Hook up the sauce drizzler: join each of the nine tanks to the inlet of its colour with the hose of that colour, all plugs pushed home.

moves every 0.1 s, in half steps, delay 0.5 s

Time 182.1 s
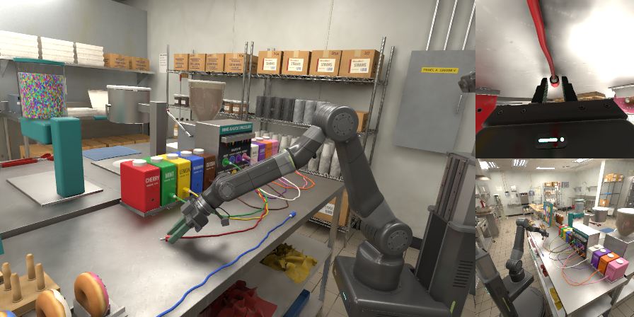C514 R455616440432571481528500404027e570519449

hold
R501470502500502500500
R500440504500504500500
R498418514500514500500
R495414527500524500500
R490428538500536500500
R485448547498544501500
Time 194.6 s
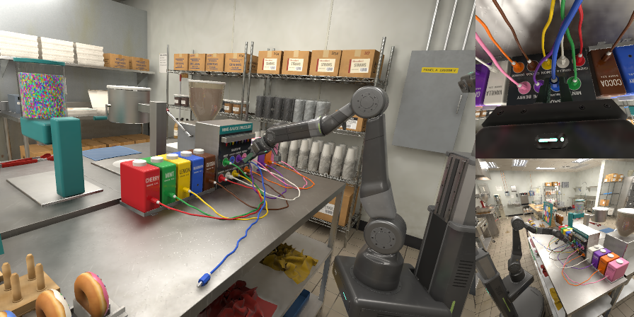C514 R514584566445571544437500422016e606504477

hold
hold
hold
hold
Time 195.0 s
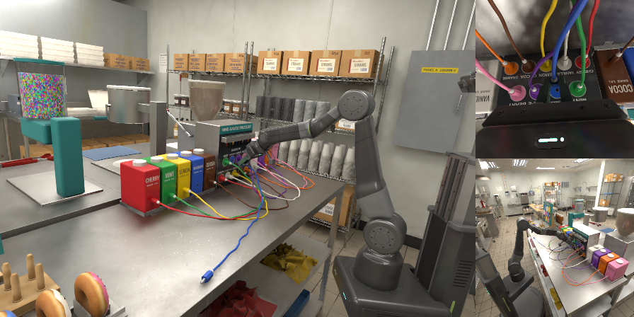C514 R509589570444571542440500420016e599508483

R503496496
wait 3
R491494504
R482490509
R478492511
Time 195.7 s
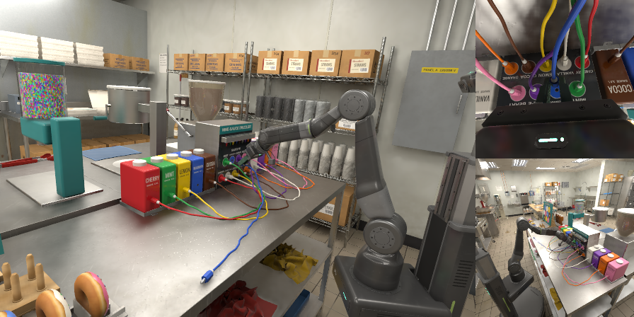C514 R509589570444571542440500420016e599508483

R479494512501500502500
R478496515
R478496515504500503500
R478496518504500504500
R473498518
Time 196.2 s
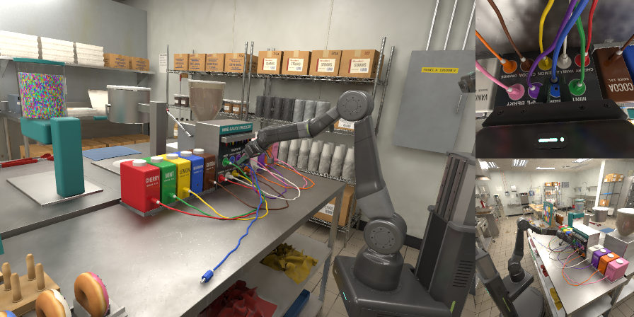C514 R507588571444571542440500420016e597509485

R473498518504500504500
R470498521506500508500
R472498520
R473498518
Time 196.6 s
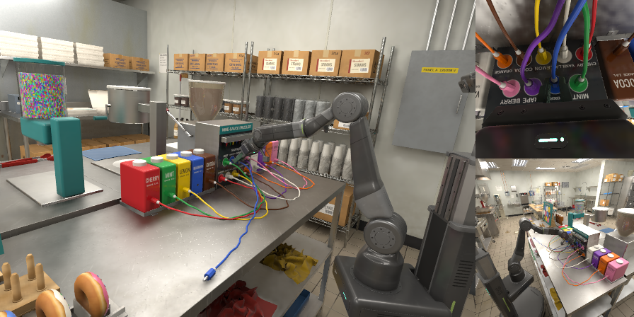C514 R503587574443570543440500420016e594510486

R480498514505500506500
R488498508504500503500
R496498502501500502500
R503498496500500500500
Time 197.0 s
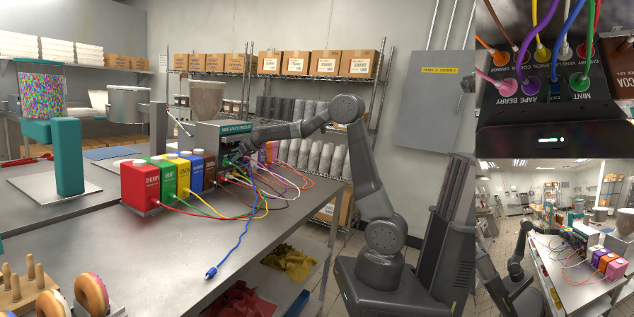C514 R501587576443570543440500420016e592512488

R503498496
hold
hold
hold
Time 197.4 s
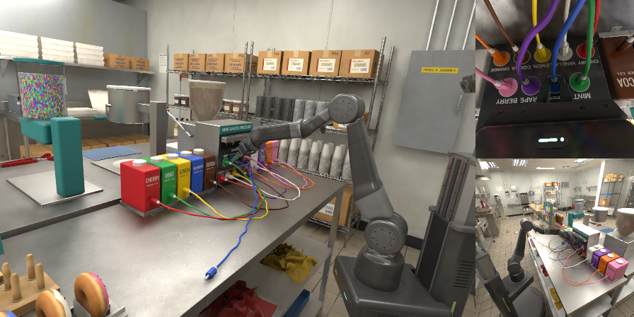C514 R501587576443570543440500420016e592511488

R503498496
R504498496
hold
hold
R504498496500500500511
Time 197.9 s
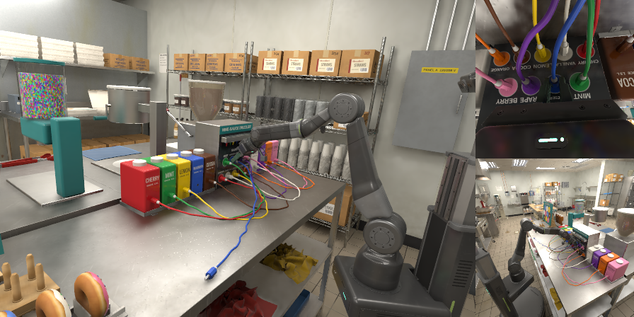C514 R501587576444571543440500420016e592511488

hold
hold
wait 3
R507492492
R518478482
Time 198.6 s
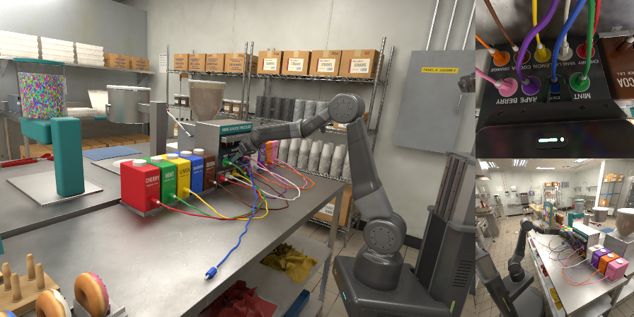C514 R501587576443570543440500420016e593511487

R524468463500494500500
R521468438500486500500
R510476412500478500500
R498488392500470500500
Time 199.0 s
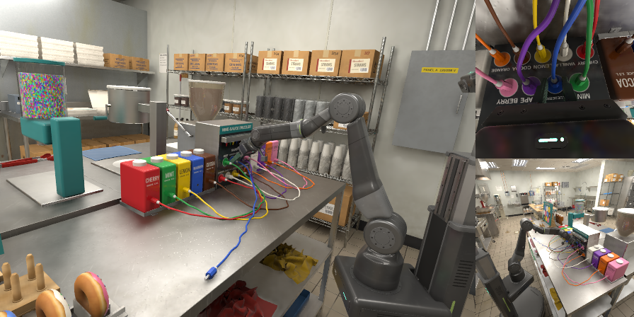C514 R501587575443570543440500420027e593511487

R489500378500464500500
R487508375500462500500
R487512375499462498500
R487514375497462499500
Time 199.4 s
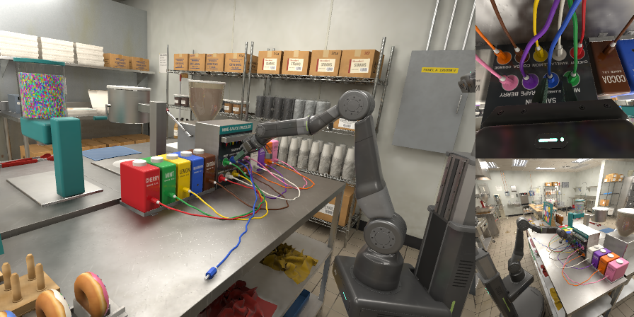C514 R505582568441570540444500417027e599507482

R487516375498462501500
R487518375500462500500
R487516375500460500500
R489516374500460500500
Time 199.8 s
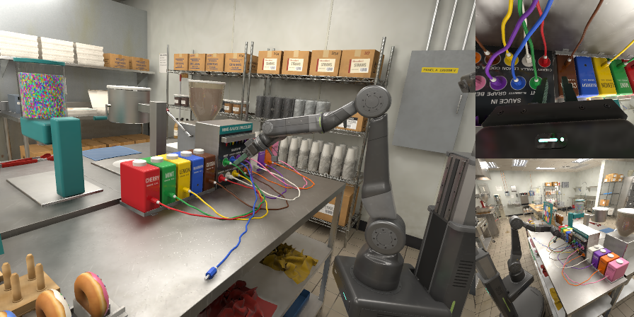C514 R503582542433570524467501406027e608503473

R489518374497462499500
R487516375497462499500
R487516375500460500500
R487516375500462500500
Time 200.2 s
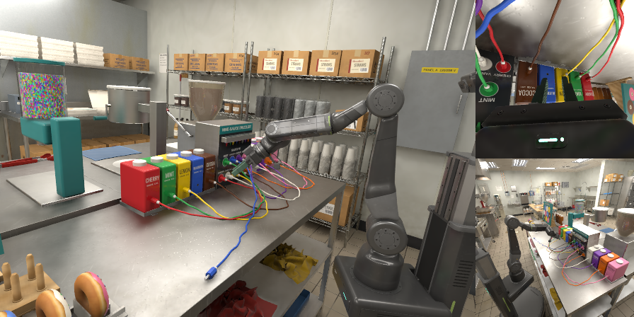C514 R501585515429570504494501400027e612502467

R489516374499462498500
R489518374497462499500
R487518375498462501500
R488516376500460500500
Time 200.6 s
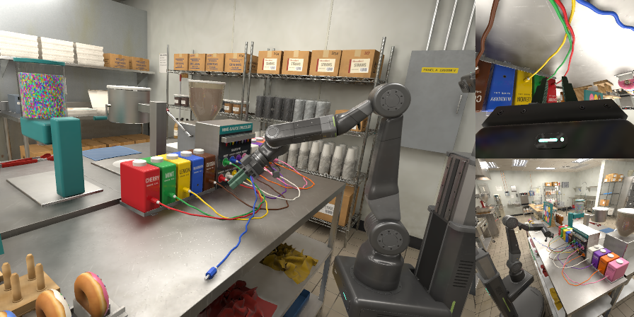C514 R498589487431571484523500403027e613502464

R490516376500460500500
R490516376498462501500
R490516376498462501500
R488516376500462500500
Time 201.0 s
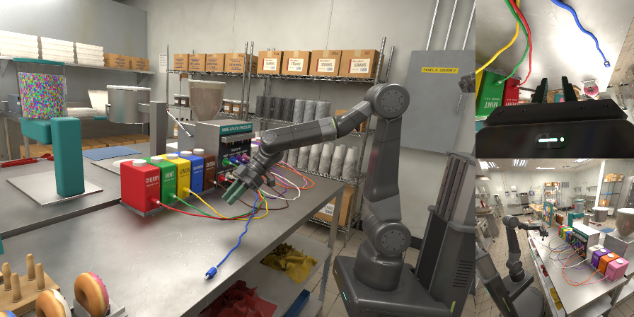C514 R495593460439571465550500413027e609502461

R489516387499466498500
R492514406500470500500
R496508437498480501500
R500502473498492501500
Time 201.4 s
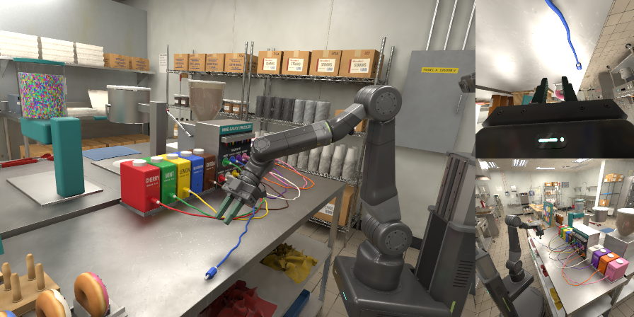C514 R493597432451571449573501432027e600504457

hold
R501496502
hold
R502510499
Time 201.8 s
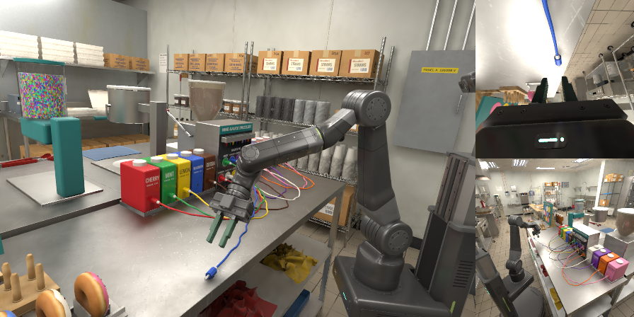C514 R490601406468571438589501455027e589509449

R500532496
R497548495500498500500
R499556494
R500550496
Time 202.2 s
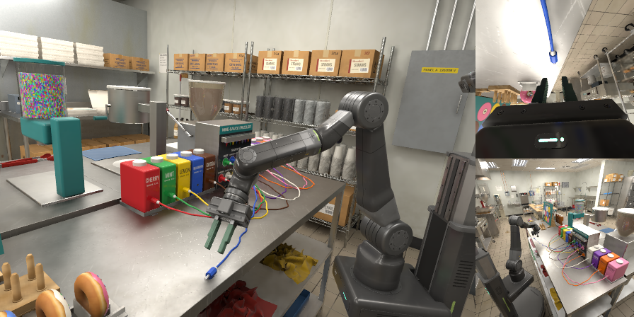C514 R490601404469571437590500456027e588509449

R501538497
R503520501
R503506501
hold
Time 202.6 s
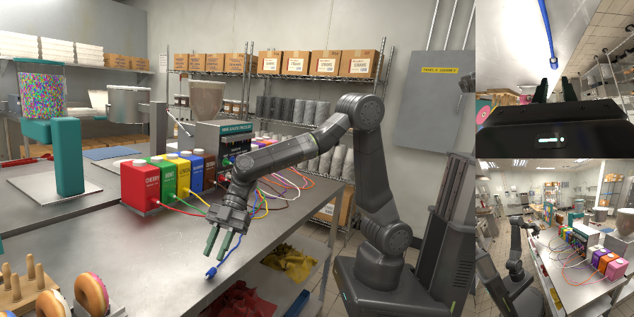C514 R490607403469571436590500456027e584511448

R501498502500500500473
hold
hold
hold
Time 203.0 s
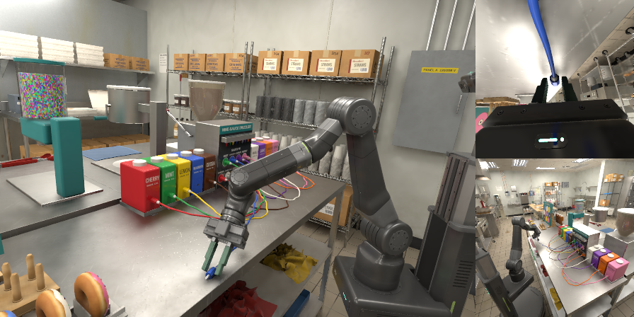C514 R489616402469571436590500457027e580514447

hold
hold
hold
hold
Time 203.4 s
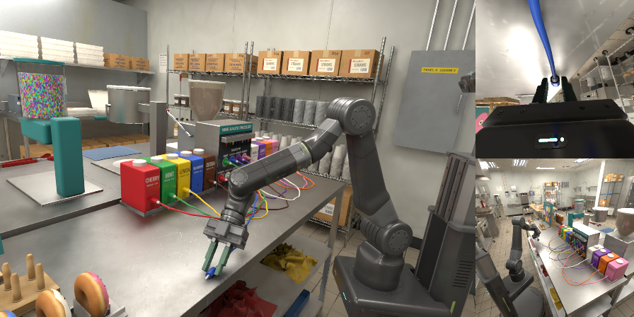C514 R489616403469571436590500457017e579514447

hold
hold
R502498504
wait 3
R501470502500502500500
R502438508500504500500
R501416524500512500500
R498410541500522500500
R495412563500534500500
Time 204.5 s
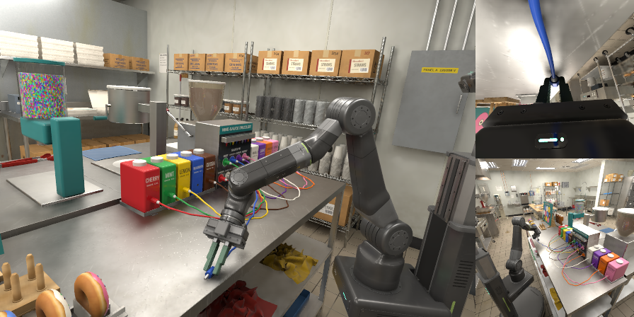C514 R489616403469571436590500457016e579514447

R491422582500542500500
R490442594500546500500
R491462596501550502500
R492480597501552502500
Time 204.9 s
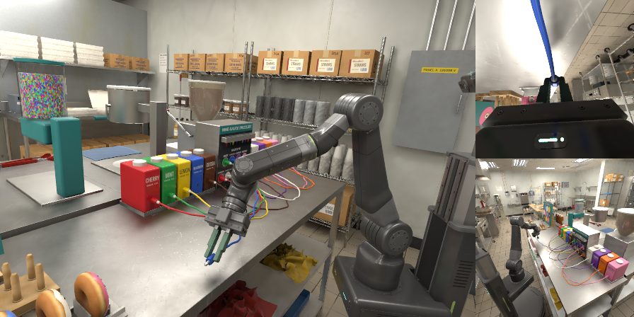C514 R489605405466571438588500452016e586510449

R493494599500550500500
R490500603502550499500
R489500604502550499500
R491500605500550500500
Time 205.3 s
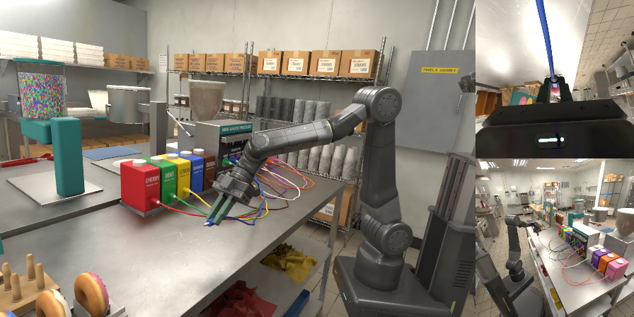C514 R487587425447571453567500425016e603504455

R493502608501552502500
R492506611503552501500
R491510614502550499500
R491518618500550500500
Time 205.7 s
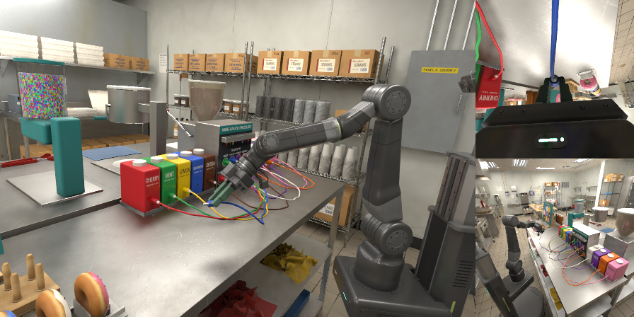C514 R485586444435571473538500408016e607503456

R490524621500548500500
R490528621502546499500
R492532620502544499500
R493536617503540501500
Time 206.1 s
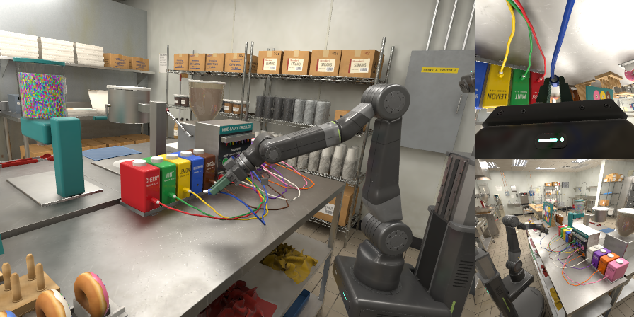C514 R483586471429571503496500400016e605503458

R490540612503534501500
R486544589500524500500
R483548564500514500500
R482542540
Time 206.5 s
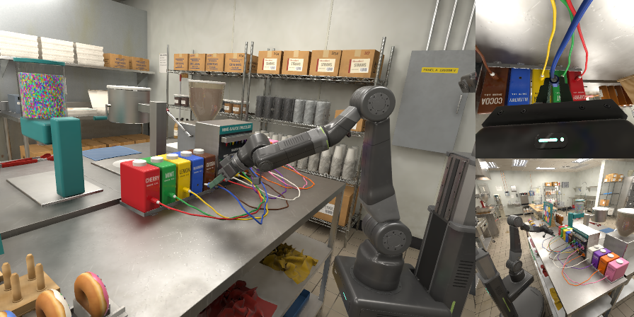C514 R480591497435571527461500408016e595506463

R484534521
R491518509
hold
hold
